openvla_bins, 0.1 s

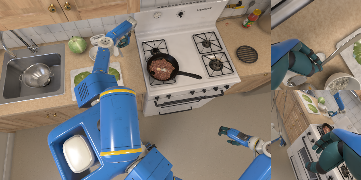R 480 254 815, 1 36 93, -67 -69 27, 38, tips 15 20 124, 21 74 125, 4 74 125. L -139 -361 1258, -82 49 29, -44 -23 -87, 0, tips 15 -41 124, 21 -52 124, 2 -53 125. Base. Camera 2054, -1 -36 -93

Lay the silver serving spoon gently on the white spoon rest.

128 128 128 128 128 128 102 128 128 128 128 128 128 128 128 128 120 125 132 128 130 134 0 128 128 128 128 128 128 128 128 128 128 128 128
